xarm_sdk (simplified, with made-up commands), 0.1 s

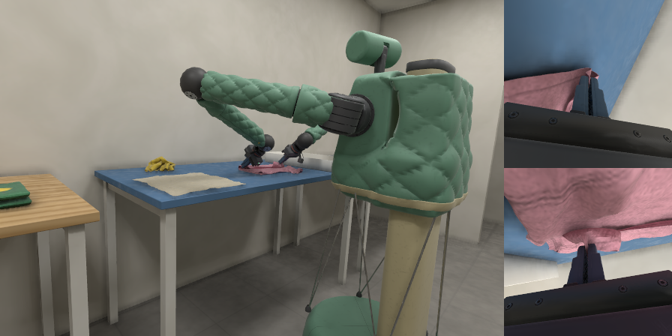R 651 -142 848, 76 0 -64, 0 100 0, 3. L 717 99 832, 77 0 -64, 64 0 77, 3. Base. Camera -431 1152 1040, 71 -69 -14, -69 -72 4
right.set_servo_cartesian([651.0, -142.4, 847.8, 180.0, 49.9, -179.9])
right.set_gripper_position(26)
left.set_servo_cartesian([717.1, 98.5, 831.7, 129.9, 0.2, 90.1])
left.set_gripper_position(20)
base.move(0.0, 0.0, 0.0)

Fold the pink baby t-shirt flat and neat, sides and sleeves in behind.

right.set_servo_cartesian([653.6, -142.4, 850.1, 179.9, 50.1, -180.0])
right.set_gripper_position(0)
left.set_gripper_position(6)
